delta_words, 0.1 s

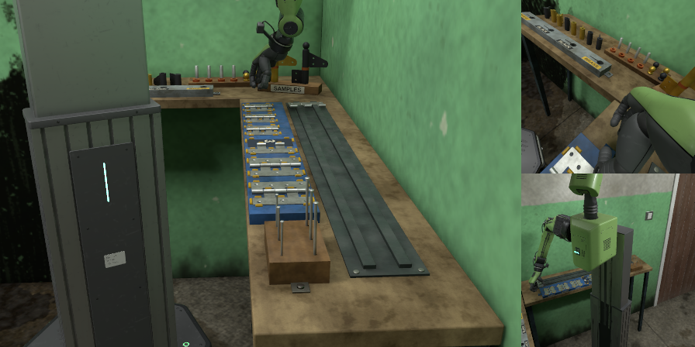R -12 353 1520, -21 95 -22, -36 14 92, 21, tips 17 21 106, 17 71 107, 6 44 74, -10 41 66. Base. Camera 406, 0 37 93, 100 0 0

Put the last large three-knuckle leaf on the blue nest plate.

R right 3 down 1 near 6 tipaway 0 open 1t500500500i500501500m500500500r500500500 B501500500
